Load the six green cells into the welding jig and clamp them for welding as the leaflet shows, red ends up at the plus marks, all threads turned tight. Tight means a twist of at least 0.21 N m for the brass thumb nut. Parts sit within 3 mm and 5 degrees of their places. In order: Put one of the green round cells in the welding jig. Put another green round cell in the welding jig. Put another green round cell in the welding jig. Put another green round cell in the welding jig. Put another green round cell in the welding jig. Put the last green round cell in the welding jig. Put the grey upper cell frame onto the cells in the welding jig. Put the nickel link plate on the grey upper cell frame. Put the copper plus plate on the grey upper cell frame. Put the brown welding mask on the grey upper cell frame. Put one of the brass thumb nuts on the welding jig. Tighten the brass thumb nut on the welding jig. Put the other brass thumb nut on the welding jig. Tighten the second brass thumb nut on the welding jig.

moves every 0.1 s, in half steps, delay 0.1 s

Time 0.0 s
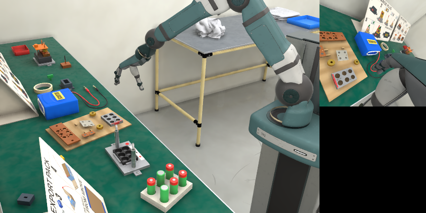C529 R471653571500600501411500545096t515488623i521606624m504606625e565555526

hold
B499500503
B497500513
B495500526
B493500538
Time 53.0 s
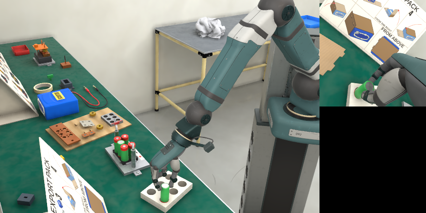C529 R506675447503600492406500465011t515528624i515564625m507544566e581557491

R500418500t501512497i501490497m500501498
R499408503t502513497i502489497m500501498
R495410512500502500500t502514496i502486496
R481424537500508500500t501515496
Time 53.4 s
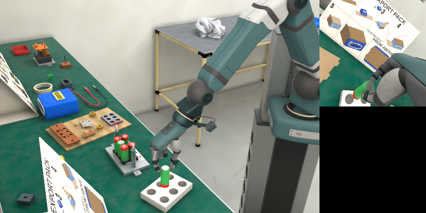C529 R506658448503600492406500466011t515529624i515564625m507545563e590550495

R465442563500516500500t501514496
R453468583500520500500
R448488595500522500500
R446498600502522499500t501513497i502487496
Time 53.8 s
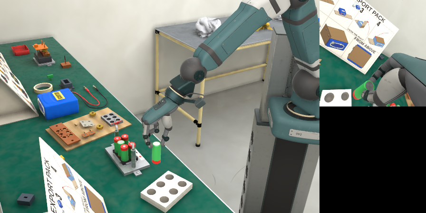C529 R498647462502600491403500477011t515529624i515564625m507545563e594547502

R447500602502522499500
R445500603501522502500
R445502603501520502500t501512497
R445500603500520500500t501511497i502488497
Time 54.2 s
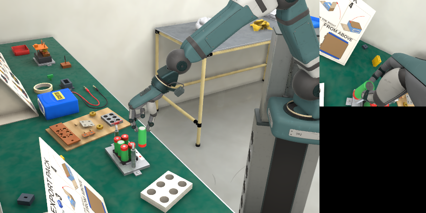C529 R487647483501600491400500493011t515529624i515564625m507545563e589548507

R449504601500520500500i502489497
R455520591501516502500t501510497
R464540573501512502500i502490497
R479548542500508500500i501490497
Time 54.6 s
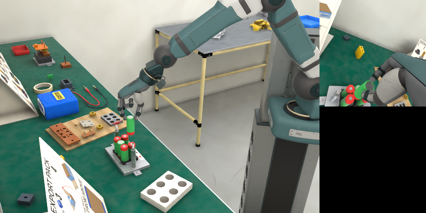C529 R476650502500600491400500507011t515528624i515564625m507545563e582552512

R493544517i501489497
R502526504t501513497i501487496
Rt501514496i502486496
R501500502
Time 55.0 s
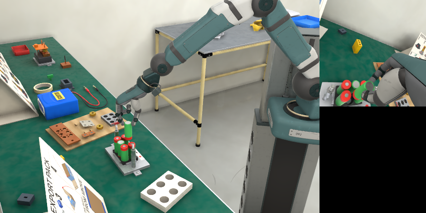C529 R475658506499600491400500509011t515528624i515564625m507545562e577556514

hold
R500500500501500502500
R502504504498504505500t501512497i502487496
R503512505495508507500
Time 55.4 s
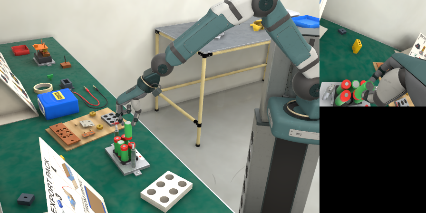C529 R475658506498600491400499509011t515529624i515564625m507545562e577556514

R503530505497506506500
R501546502
R500554500
R500550500
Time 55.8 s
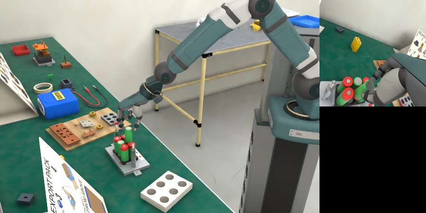C529 R475666507495599489401496513011t515528624i515564625m507545562e575558514

R502532499
hold
hold
hold
